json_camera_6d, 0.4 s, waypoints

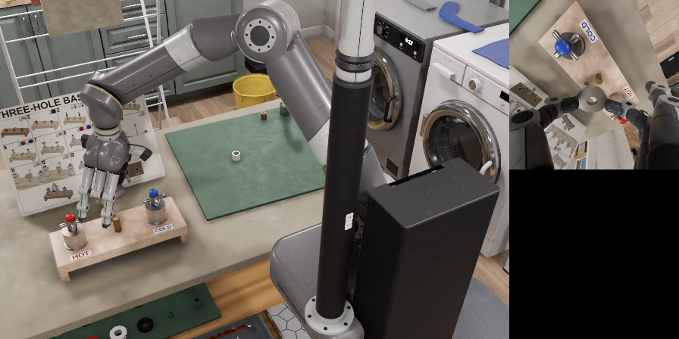R -348 53 1369, -10 76 64, -25 60 -76, 40, tips 0 -37 159, 30 96 176, 0 27 160, -30 95 177. Base. Camera 1054, -2 -79 -61
{"arm": {"position": [-0.348, 0.053, 1.369], "rotation": [0.963, 0.235, -0.130, -0.249, 0.600, -0.760], "gripper": 0.040, "thumb": [0.000, -0.037, 0.159], "index": [0.030, 0.096, 0.176], "middle": [0.000, 0.027, 0.160], "ring": [-0.030, 0.095, 0.177]}, "base": [0.000, 0.000, 0.000]}

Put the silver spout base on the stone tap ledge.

{"arm": {"position": [-0.353, 0.104, 1.388], "rotation": [0.961, 0.241, -0.137, -0.257, 0.592, -0.764], "gripper": 0.026, "thumb": [0.000, -0.024, 0.153], "index": [0.030, 0.096, 0.176], "middle": [0.000, 0.008, 0.151], "ring": [-0.030, 0.095, 0.177]}, "base": [0.000, 0.000, -0.001]}
